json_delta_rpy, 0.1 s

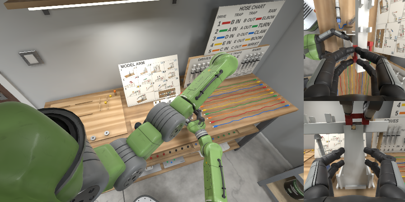R 623 91 146, 71 71 0, 71 -71 0, 44, tips 19 -30 146, 18 30 146, -18 35 146, -18 -35 146. L 634 88 245, 10 29 -95, 70 66 27, 0, tips 19 8 143, 18 -7 143, -18 -9 146, -18 13 146. Base. Head 29 49. Camera 102 38 774, 58 32 -75, 48 -88 0

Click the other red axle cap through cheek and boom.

{"right": {"grip": 0.23}, "left": {"position": {"x": 0.7, "y": 0.5, "z": 0.1}, "rotation": {"roll": -0.6, "pitch": 1.4, "yaw": 0.9}}}
